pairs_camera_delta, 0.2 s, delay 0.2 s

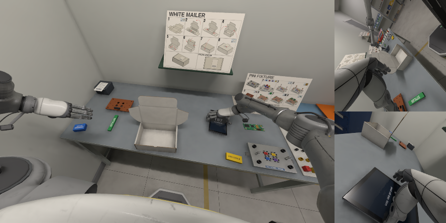R 380 81 877, 0 64 77, -96 -22 18, 104, tips 6 -31 122, 25 133 121, 6 133 122, -11 133 117. L -435 21 566, 1 20 98, -100 -2 2, 104, tips 9 10 133, 25 -111 135, 7 -113 135, -11 -113 132. Base. Head 10 50. Camera 1549, 0 -64 -77

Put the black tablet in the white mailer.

R: position x=+1 y=-1 z=+0 rotation rx=+0.1 ry=+0.1 rz=+0.0 thumb thumb_x=+0 thumb_y=+0 thumb_z=+0 middle middle_x=+0 middle_y=-1 middle_z=+0 ring ring_x=+0 ring_y=+0 ring_z=+0 | L: position x=+0 y=+0 z=+1 rotation rx=-0.1 ry=+0.0 rz=+0.0 thumb thumb_x=+0 thumb_y=+0 thumb_z=+0 index index_x=-1 index_y=-1 index_z=-1 middle middle_x=+0 middle_y=+0 middle_z=+0 ring ring_x=+0 ring_y=+0 ring_z=+0 | base forward=+0 left=+0 turn_left=+0.0 | head pan=+0.1 tilt=-0.1
